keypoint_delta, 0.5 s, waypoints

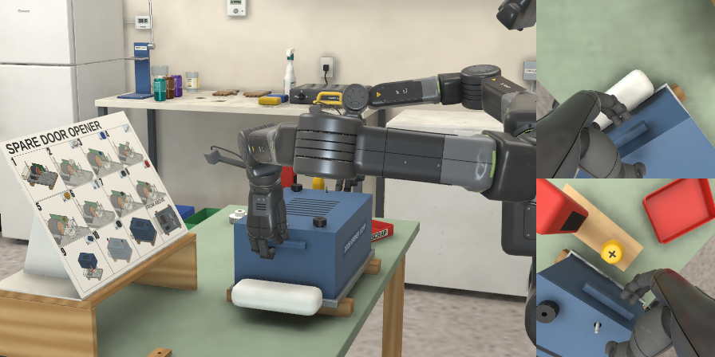R 167 436 1857, -28 57 -77, 19 82 54, 60, tips 15 9 124, 24 84 126, 6 85 125, -10 40 66, -21 39 60. L 4 455 1520, 27 57 77, 19 -82 54, 60, tips 15 -9 124, 24 -84 125, 6 -84 125, -10 -40 66, -22 -39 60. Base. Camera 630, 0 22 98, 100 0 0

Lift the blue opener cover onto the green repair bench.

R494526480501503504499496499t500504500i500498500m500497500r500500499l501500499 L507507518494518487503481512t500486500i500513500m500512500r500500500l500500500 B500500500
